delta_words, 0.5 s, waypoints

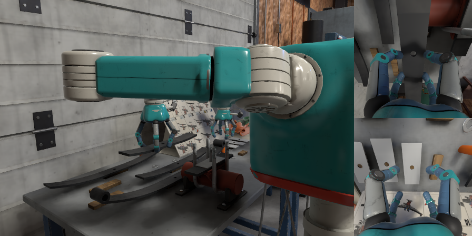R 219 316 1290, 0 100 0, -99 0 -13, 73, tips 0 -44 123, 43 0 123, 0 43 123, -43 0 123. L -69 220 792, 1 100 1, 99 -1 10, 58, tips 0 37 123, 35 0 123, 0 -35 123, -37 0 123. Base. Camera 381, 0 17 98, 100 3 0

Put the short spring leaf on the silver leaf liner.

R right 0 open 1t500500500i500500500m500500500r500500500 L right 136 up 30 near 23 tipaway 1 tipright 1 close 15t500475490i467502485m498533486r535502485 B500500500
